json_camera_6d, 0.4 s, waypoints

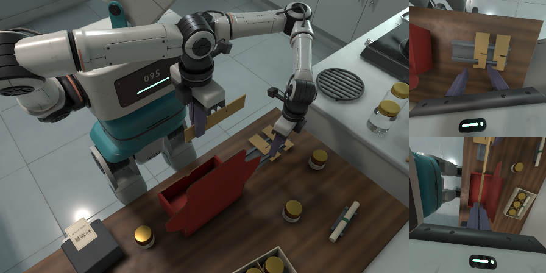R -16 -16 760, 0 63 78, 62 61 -49, 2. L 246 33 1059, -8 59 80, 60 -61 51, 58. Base. Camera 928, 0 -62 -78
{"right": {"position": [-0.016, -0.016, 0.760], "rotation": [0.781, -0.489, 0.389, 0.625, 0.608, -0.490], "gripper": 0.002}, "left": {"position": [0.246, 0.033, 1.059], "rotation": [-0.796, -0.521, 0.308, 0.600, -0.614, 0.513], "gripper": 0.058}, "base": [0.000, 0.000, 0.000]}

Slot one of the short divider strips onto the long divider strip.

{"right": {"position": [-0.016, -0.016, 0.760], "rotation": [0.781, -0.489, 0.389, 0.625, 0.608, -0.490], "gripper": 0.000}, "left": {"position": [0.250, 0.047, 1.079], "rotation": [-0.622, -0.612, 0.489, 0.783, -0.485, 0.390], "gripper": 0.058}, "base": [0.000, 0.000, 0.000]}
